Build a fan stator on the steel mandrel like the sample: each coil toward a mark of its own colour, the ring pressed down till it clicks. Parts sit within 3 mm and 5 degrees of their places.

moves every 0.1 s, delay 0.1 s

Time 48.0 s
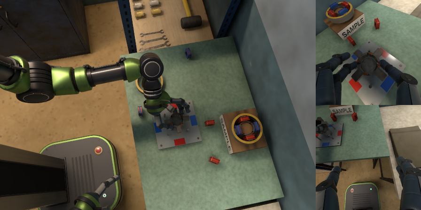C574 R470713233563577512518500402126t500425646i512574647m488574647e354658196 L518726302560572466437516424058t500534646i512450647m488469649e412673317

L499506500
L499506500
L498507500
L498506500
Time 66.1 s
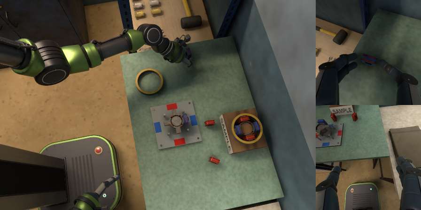C574 R470713233563577512518500402126t500425646i512574647m488574647e354658196 L531739375551577538551508414050t500534645i512467647m488467646e421669330

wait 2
Lt500491500i500509500
Lt500489500i500508501
Lt500490500i500508501
Li500509500
Li500510499
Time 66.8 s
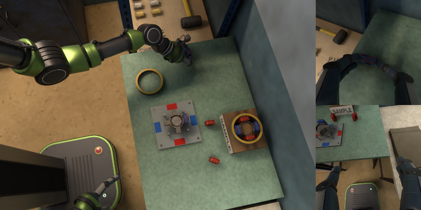C574 R470713233563577512518500402126t500425646i512574647m488574647e354658196 L531739375551577538551508414036t500524645i512474647m488467646e421669330

Lt500498500i500510499
Lt500496500i500511499
Lt500494499
Lt500492498i500510498
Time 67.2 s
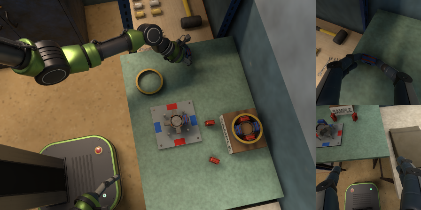C574 R470713233563577512518500402126t500425646i512574647m488574647e354658196 L531739375551577538551508414035t500524646i512478648m488467646e421669330

Lt500491497
Lt500489496
hold
hold
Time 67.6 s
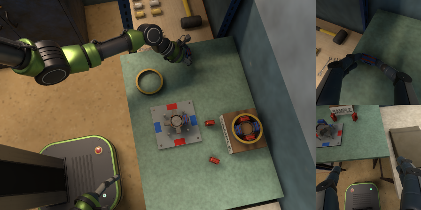C574 R470713233563577512518500402126t500425646i512574647m488574647e354658196 L532739375551577538551508414034t500522645i512477649m488467646e421669330

L499491500
L499483500
L499470500
L499464500
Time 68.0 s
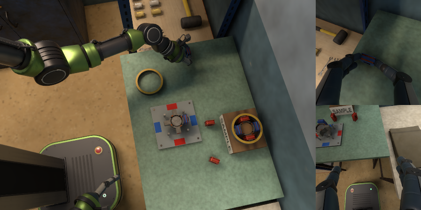C574 R470713233563577512518500402126t500425646i512574647m488574647e354658196 L532736375551577538551508414033t500522645i512476649m488467646e420669330

L498470499
R499500499
L499493499
hold
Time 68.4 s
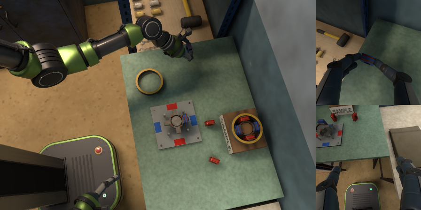C574 R470713233563577512518500402126t500425646i512574647m488574647e354658196 L531728375551577538551508414033t500522645i512476649m488467646e419670329

hold
hold
hold
L495495490
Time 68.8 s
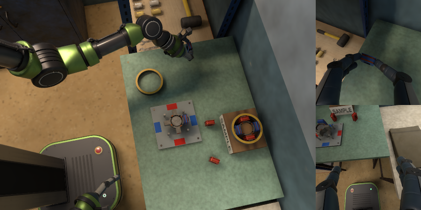C574 R470713233563577512518500402126t500425646i512574647m488574647e354658196 L531728375551577538551508414033t500522645i512476649m488467646e419670329

L491492478
L485487462501501500500
L480484450
L476482441501501499500
